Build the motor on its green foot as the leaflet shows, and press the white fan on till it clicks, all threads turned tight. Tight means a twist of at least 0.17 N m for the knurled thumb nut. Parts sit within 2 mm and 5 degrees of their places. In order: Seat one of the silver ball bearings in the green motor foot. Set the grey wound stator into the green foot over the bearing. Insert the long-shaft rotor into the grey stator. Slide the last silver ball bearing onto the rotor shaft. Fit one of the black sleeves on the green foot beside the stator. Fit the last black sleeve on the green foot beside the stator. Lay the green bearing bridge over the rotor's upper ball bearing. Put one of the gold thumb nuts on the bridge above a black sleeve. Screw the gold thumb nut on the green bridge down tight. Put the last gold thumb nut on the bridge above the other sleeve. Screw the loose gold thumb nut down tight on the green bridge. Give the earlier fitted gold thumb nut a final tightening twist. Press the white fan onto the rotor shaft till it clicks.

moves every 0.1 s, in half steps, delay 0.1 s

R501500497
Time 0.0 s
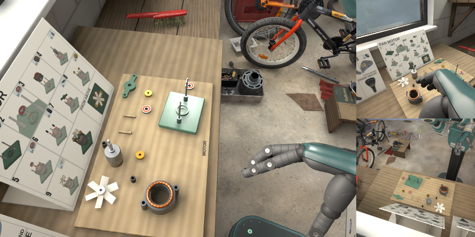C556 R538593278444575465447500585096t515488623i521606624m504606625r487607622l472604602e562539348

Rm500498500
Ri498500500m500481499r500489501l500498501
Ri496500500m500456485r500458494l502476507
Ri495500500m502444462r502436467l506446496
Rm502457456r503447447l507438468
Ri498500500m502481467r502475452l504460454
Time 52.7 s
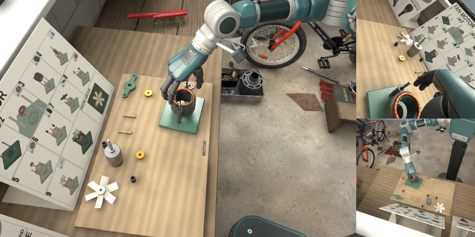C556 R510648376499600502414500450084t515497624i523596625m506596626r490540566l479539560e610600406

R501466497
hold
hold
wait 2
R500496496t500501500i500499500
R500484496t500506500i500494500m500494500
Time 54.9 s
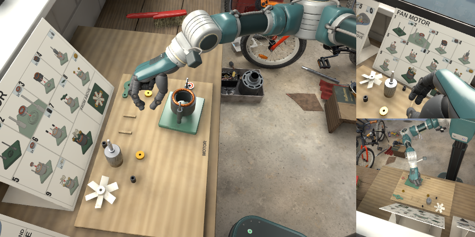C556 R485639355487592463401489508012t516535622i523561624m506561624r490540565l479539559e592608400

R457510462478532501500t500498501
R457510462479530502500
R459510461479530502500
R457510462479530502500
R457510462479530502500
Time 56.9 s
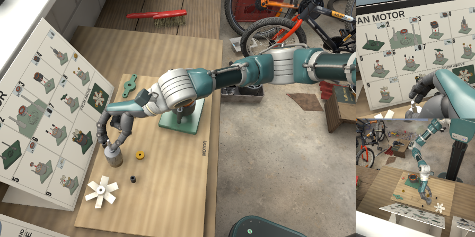C556 R463651335461574445418500558020t515529625i524564625m506564625r490540566l478539559e577629380

hold
hold
hold
R502498499t500506500i500495500m500495500
R501500502
Rt500506500i500494500m500495500
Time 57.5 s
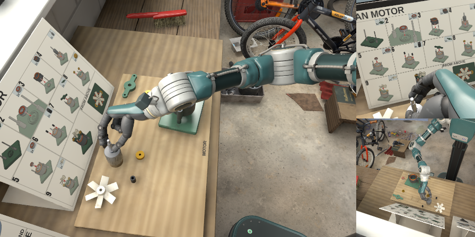C556 R463653335461574445419500558016t515532625i524562626m506562626r490540566l478539559e577630380

Rt500506500i500494500m500494500
Rt500505500i500494500m500495500
Rt500500499i500494500m500494500
Rt500503499m500498499
Rt501511496i499496498m500496497r500500499l501500499
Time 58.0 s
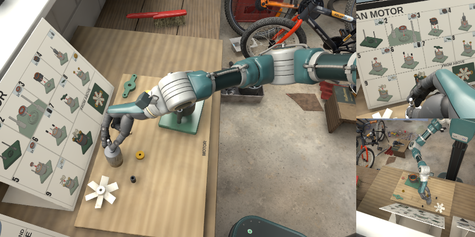C556 R463653336461574445419500558005t515535625i524555626m506556626r490540566l478539559e577629380

Rt502519494i498494497m499493496r500500497l501500497
Rt502523491i497492496m499491495
Rr500500497
Rm500490495r500500497l501500497
Rt502520492
Rr500500497
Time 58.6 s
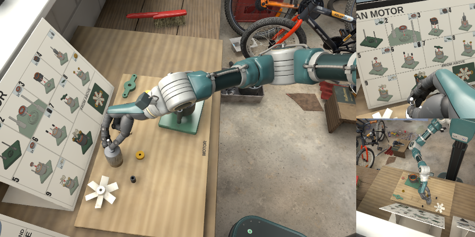C556 R463653336461574445419500558002t515538624i523554625m506556625r490540562l479539555e577629380

Rr500500497l500500498
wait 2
R501486497r500501498l500501499
R501474497
R500464496
R502466495r499501499l500501499
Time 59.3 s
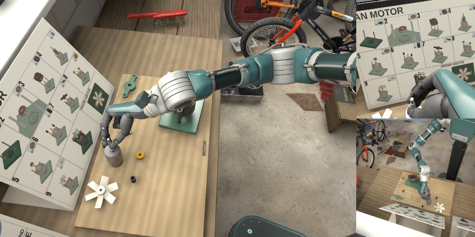C556 R462651336461574445419501558002t515538624i523554625m507556625r491541557l479540552e577629381

R503474497
hold
Rr500501499l500501499
hold
R501494497
